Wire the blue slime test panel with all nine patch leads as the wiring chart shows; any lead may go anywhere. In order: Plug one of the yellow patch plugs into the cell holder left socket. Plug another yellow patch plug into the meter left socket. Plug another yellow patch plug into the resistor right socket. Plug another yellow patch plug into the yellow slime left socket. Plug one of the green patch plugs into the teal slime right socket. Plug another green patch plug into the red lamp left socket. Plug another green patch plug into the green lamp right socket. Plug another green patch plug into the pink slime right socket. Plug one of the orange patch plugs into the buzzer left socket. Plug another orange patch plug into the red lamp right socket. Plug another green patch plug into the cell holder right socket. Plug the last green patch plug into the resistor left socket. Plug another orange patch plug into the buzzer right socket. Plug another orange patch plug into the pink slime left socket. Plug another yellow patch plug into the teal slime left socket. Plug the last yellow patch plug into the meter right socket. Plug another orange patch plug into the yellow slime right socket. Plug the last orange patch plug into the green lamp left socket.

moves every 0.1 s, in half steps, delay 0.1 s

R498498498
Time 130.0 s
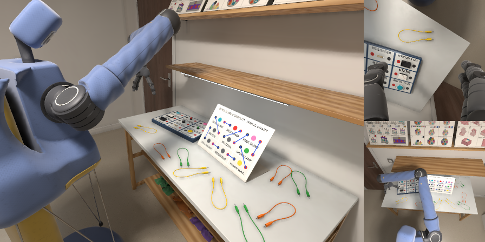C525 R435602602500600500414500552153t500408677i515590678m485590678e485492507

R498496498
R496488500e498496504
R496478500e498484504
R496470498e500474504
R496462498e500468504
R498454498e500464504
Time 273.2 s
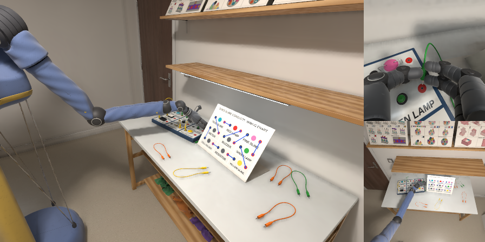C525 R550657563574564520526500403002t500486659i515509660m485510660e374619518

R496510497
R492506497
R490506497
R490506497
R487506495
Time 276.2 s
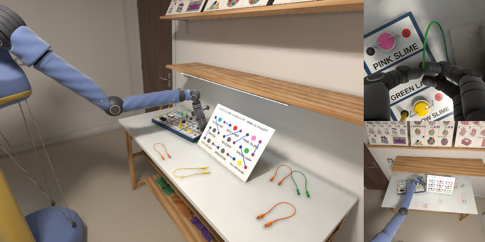C525 R541660560526596507526500403001t500484659i515509658m485506658e403601517

R498510502
R496512500
R496512498
hold
hold
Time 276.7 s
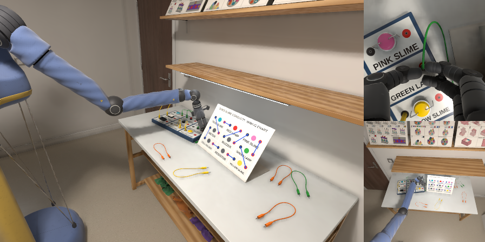C525 R541660560526596507526500403001t500484659i515509657m485506658e403601517

R496508498t500506497i500497501m500501500
R496504498t500501498i500503502m500506501
R496502498t500495500i500509503m500513502
R496498498t500493500i500512503m500514502
R496494500i500514504
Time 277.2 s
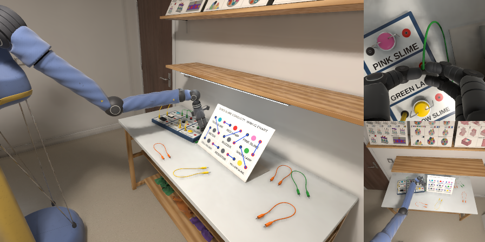C525 R541660560525597507526500403012t500481659i515514658m485516660e403602516

R496490498i500509502
R494486497i500503501
R487482495
R479470492i500499500
R469456490
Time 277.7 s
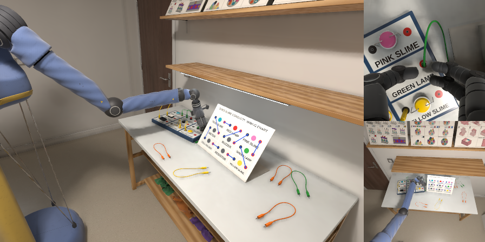C525 R539657560525596507526500403022t500477659i515522661m485521660e402603514

R457442479500498496500
R449436464501496494500
R450442439500494496500
R460456420496492502500
R479482406493488513500
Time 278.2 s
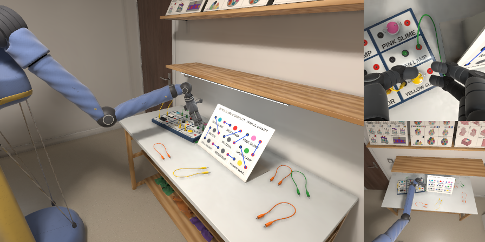C525 R528644550529595508529499404022t500477659i515521660m485521660e396612502

R497508404492484521500
R508532414491484527500
R514546428489486529500
R511548444491490525500
R505544459492494519500
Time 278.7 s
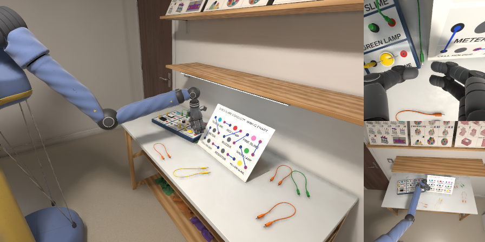C525 R529653527506600502542500409022t500477659i515521660m485521660e404609490

R501532474493496511500
R500518482497496506500
R499506490
hold
hold
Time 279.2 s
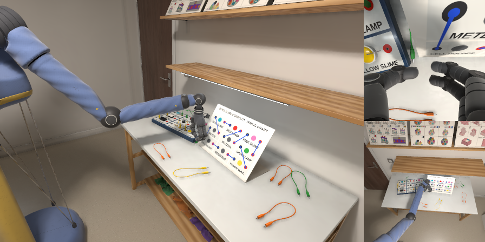C525 R529659523499600500544500410022t500477659i515521660m485521660e406607490

hold
hold
hold
R498494500
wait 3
R496496498500510500500t500492500i500508500m500508500
R494494501500524500500t500485502i500516504m500517504
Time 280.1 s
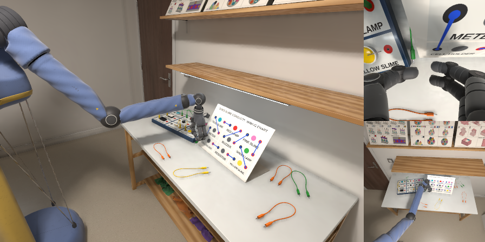C525 R529658523499600500544500410022t500477659i515521660m485521660e406607490

R493492505500540500500t500483510i500524517m500524517
R491492507500554500500t500481517i500518516m500518516
R489492507500564500500i500510511
R489492507500568500500i500503504m500503504
R489490507500568500500e511488509
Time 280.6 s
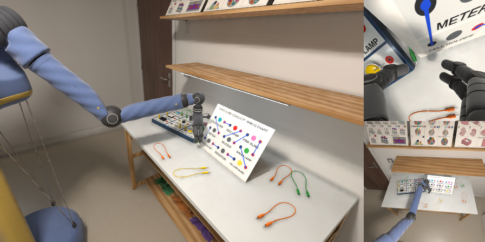C525 R527658525499600500499500400071t500453675i515546677m485546677e408605489

R489490509498568500500
R489490509498568500500
R489490507500568498500
R489492507500566500500
R491492507500560500500
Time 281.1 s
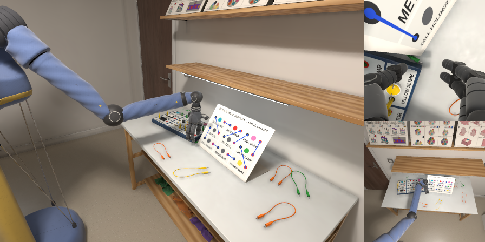C525 R525656528500600500439500421073t500452677i515547678m485547678e411603488

R493490505500546500500
R494492503500530500500
R496494500
hold
R496494498500500500500
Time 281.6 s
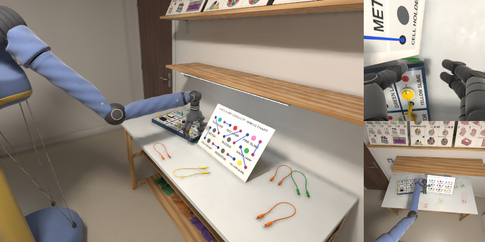C525 R524656529500600499418500443073t500452676i515547678m485547678e413601487

hold
R498498498
R500510498
R500522498502500502500
R498528498
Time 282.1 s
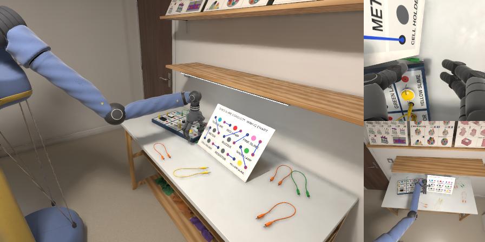C525 R524657529500600499418500443073t500452676i515547678m485547678e413601488

R496528498
R496524498
R496518498
R496510497
R498500496
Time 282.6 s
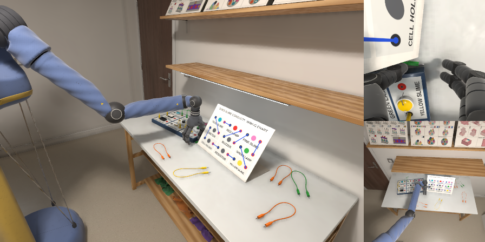C525 R524665530499600501418500443073t500452676i515547678m485547678e410602495

hold
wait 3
R498494496
R498492496
hold
hold
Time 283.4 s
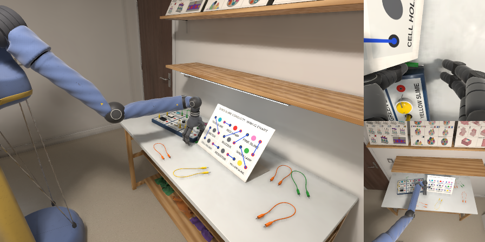C525 R524665529499600500418500443073t500452676i515547678m485547678e410602495

hold
R498498498
R498502498500502498500
R498504498
R498504498
R498504498
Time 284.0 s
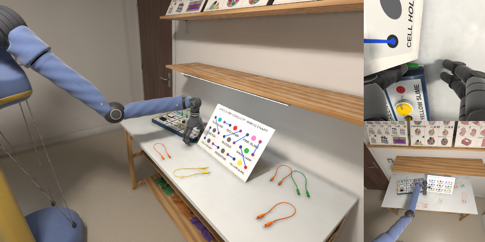C525 R524667529500600500417500444073t500452676i515547678m485547678e409603497

R496504498
R496494498
hold
hold
hold
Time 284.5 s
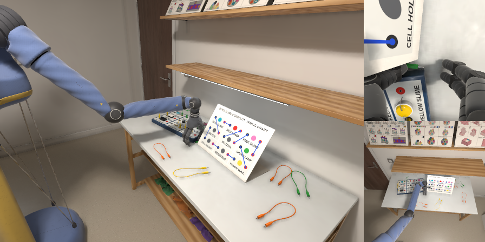C525 R524667529500600500417500444073t500451676i515547678m485547678e409603497

Rt500501501
hold
hold
R493496495498498500500t500501500
R491498493
R486498488
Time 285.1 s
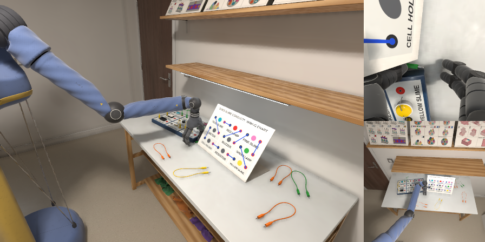C525 R524667529500600500418500443073t500452677i515547678m485547678e409603496

R482498484
R478498481
R478498481
R480496480t500501499
R480496480
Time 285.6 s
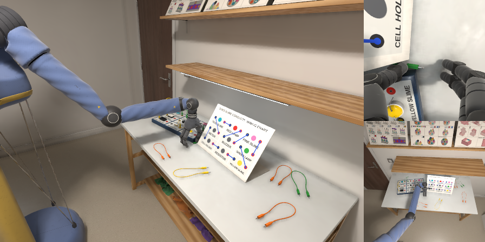C525 R519667525501600500418500443073t500452677i515547678m485547678e406607488

R480498480
R480496480
R480496480e486512488
R480496480e482514488
R480496480
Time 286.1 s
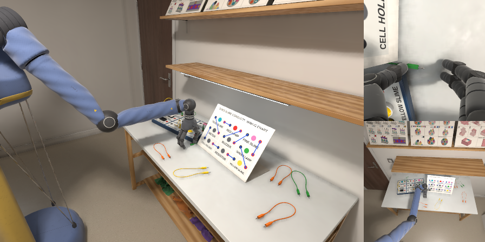C525 R514667521500600499418500443072t500452676i515547678m485547678e402611480

R481494480t500500501
R482496482
R482496484
R486498486
R491496489
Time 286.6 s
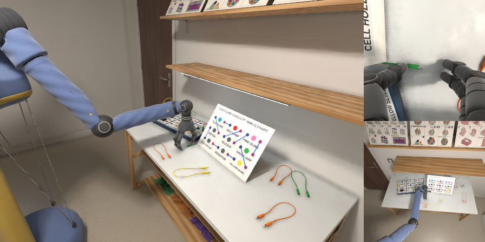C525 R510667516501600500418500443073t500452677i515547678m485547678e399614474

R493494495
R498490498e499500512
R498484498e499500512
R498480498e501500508
R498482498
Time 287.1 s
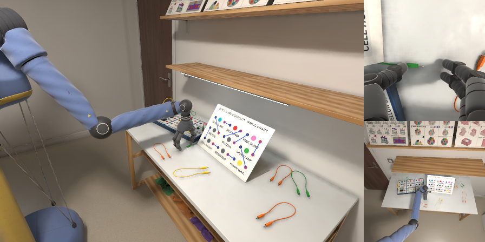C525 R509666516500600499418500443073t500452677i515547678m485547678e398614472

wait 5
R498496500
hold
hold
hold
R498490498500498500500t500506491i500492488m500492488
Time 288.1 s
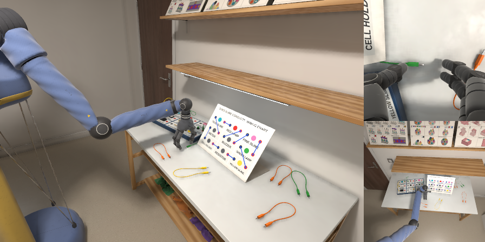C525 R509664516500600499418500443072t500452677i515547678m485547678e398614472

R498484498500494500500t500511486i500488483m500488483
R498480498500484500500t500511483i500489484m500489484
R500480498500472500500t500510488i500490491m500490491
R500484500500456500500t500506494i500490497m500490497
R500490500502444500500i500490499m500490499
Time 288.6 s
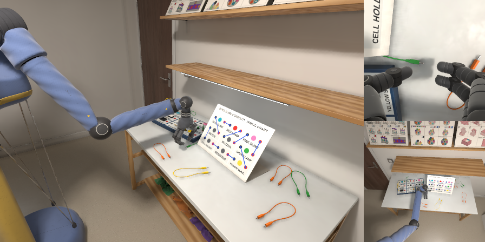C525 R510661516500600499432499427040t500468659i515530660m485530660e398614471

R500492502502440500500t500502500i500495500m500495500
R500490502500440500500t500505501i500495500m500495500
R500492502500440498500t500508501i500496500m500496500
R502492500500438498500t500505500
R500492500500438500500t500504500
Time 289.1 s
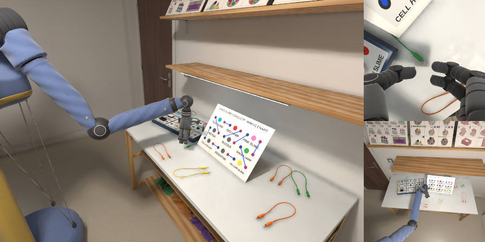C525 R511660517500600500483500402025t500475659i515522660m485522660e394617475

R500490500500440500500t500500499
R500492500502440500500t500504497i500495498m500495498
R502490500502440500500t500500499i500499499m500499499
R500490500500442500500t500504498i500496498m500496498
R500492500500446498500t500500502i500502501m500502501
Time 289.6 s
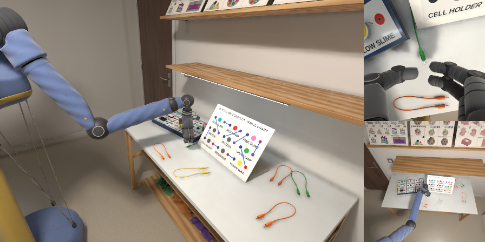C525 R511658517499600500538500408019t500477657i515519659m485519659e392618479

R500494500500458498500
R500494500500474500500
R498494498500488500500
R498496498
hold
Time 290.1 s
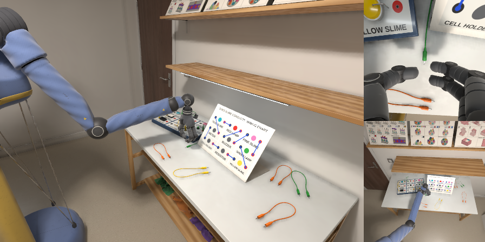C525 R512658517500600500558500419021t500477659i515520660m485520660e391619480

hold
R507512505
R515530510
R518546514
R520554516
R511548511
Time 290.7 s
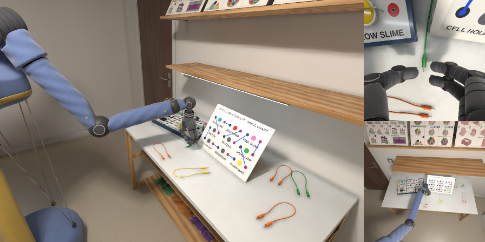C525 R515666520499600500558500418021t500477659i515520660m485520660e393617486

R502532504
R498518496
R498508496
hold
hold
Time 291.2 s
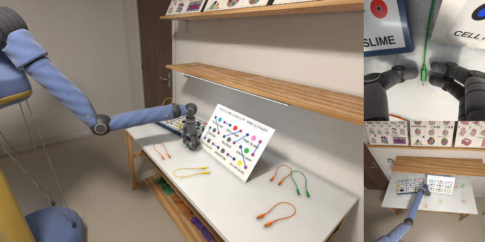C525 R517673521500600500558500418021t500477659i515520660m485520660e392617488

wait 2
Rt500505500i500496500m500496500
Ri500495500m500495500
Rt500505500
Rt500503500i500495500m500495500
Rt500503500i500495500m500495500
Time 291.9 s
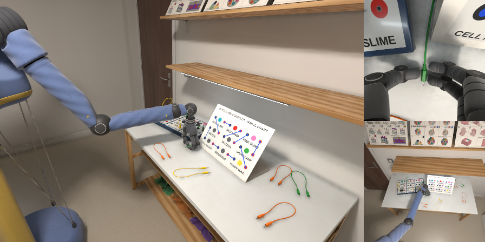C525 R517673521500600500558500418012t500482658i515516660m485516660e392617488

Rt500503500
Rt500503500i500495500m500495500
Rt500498500i500495500m500501500
Rt500500499i500500499m500499500
Rt500503499i500498499m500497499
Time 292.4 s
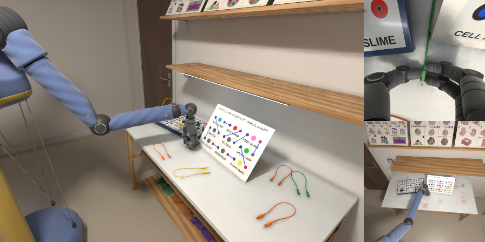C525 R517673521500600500558500418005t500484659i515510660m485512660e392617487

Rt500504499
hold
hold
R498490498i500498499
R498484500
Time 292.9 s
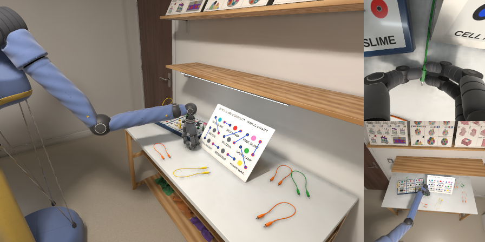C525 R517673521500600500558500418004t500485658i515511660m485512660e392617487

R498468504502498496500t500503499
R499450508501498490500t500503499i500498499m500497499
R502428520502500482500t500504498i500497499
R506412534503502473500m500496498
R508398547502500464500t500505497i500496498
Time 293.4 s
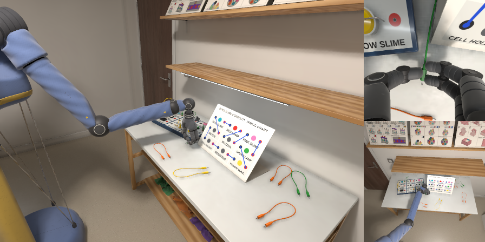C525 R518661524510599501558495419002t500486659i515510660m485511660e390619485

R511394557503500455500
R520404568506500453500
R529420575509500455500
R542444584513500458500
R553466592518500462500
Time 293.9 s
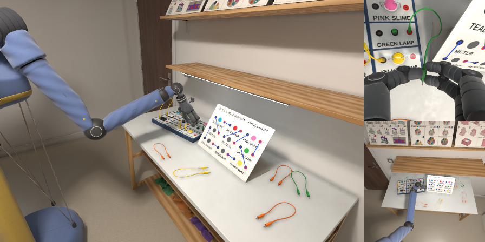C525 R523639539544590504553478418002t500486658i515510660m485511660e386621482

R561486602518500464500e465500611
R565496605520500465500e467492613
R567502603522498465500e471486608
R566506597522496467500e481480597
R562516579523494475500e493476577
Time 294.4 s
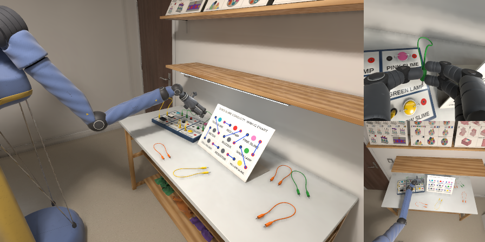C525 R544635569570569519545477414002t500486658i515510660m485511660e379619512

R557530560524492483500
R550546534525488491500
R544558515524484497500
R538556501522484501500
R530550498521486504500
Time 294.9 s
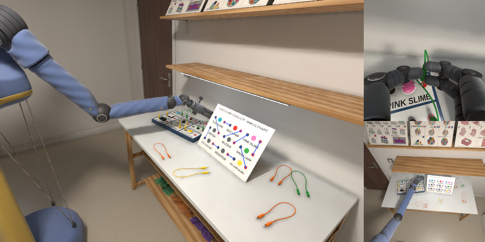C525 R559647580573557538552490415002t500486658i515510660m485511660e384612522

R520536498517488504500
R510522499510492503500
R504506500
hold
hold
